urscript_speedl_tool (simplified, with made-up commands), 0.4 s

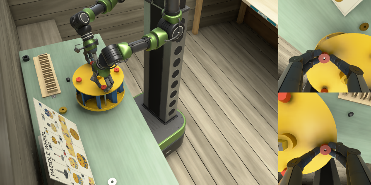R -252 1041 1251, 0 100 1, -61 -1 79, 19, tips 0 -19 145, 12 18 147, -12 17 146. L -180 1042 1065, 1 100 0, -88 1 48, 19, tips 0 20 144, 12 -16 146, -12 -17 146. Base. Camera 1230, 0 71 70, 100 1 0

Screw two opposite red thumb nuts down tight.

right: speedl(in_tool([0.001, -0.001, -0.001, 0.00, -0.01, 1.37]), a=5)
right: rq_move(247)
right: set_thumb([0.000, -0.010, 0.005])
right: set_index([0.000, 0.009, 0.004])
right: set_middle([0.000, 0.005, 0.001])
left: speedl(in_tool([-0.002, -0.001, -0.001, -0.01, 0.01, 1.39]), a=5)
left: rq_move(247)
left: set_thumb([0.000, 0.005, 0.004])
left: set_index([0.000, -0.004, 0.002])
left: set_middle([0.000, -0.004, 0.003])
set_base([0.000, 0.000, 0.000])
